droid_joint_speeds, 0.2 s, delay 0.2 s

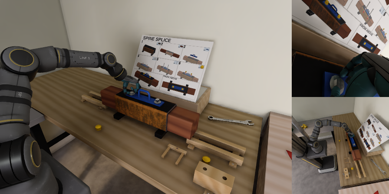R joints -56 47 -63 84 20 42 37, 596 71 950, 0 -1 -100, 82 -57 0, 13, tips 14 21 90, 14 58 92, 5 37 62. Torso joints 510. Base. Camera 17 -418 1348, 72 50 -48, 57 -82 -2

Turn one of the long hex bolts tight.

[-0.04, 0.06, -0.08, -0.04, -0.01, 0.12, 0.18, 0.93, 0.000, 0.000, 0.000, 0.000, 0.000, 0.000, 0.000, 0.000, 0.000, 0.000, 0.000, 0.000, 0.00]
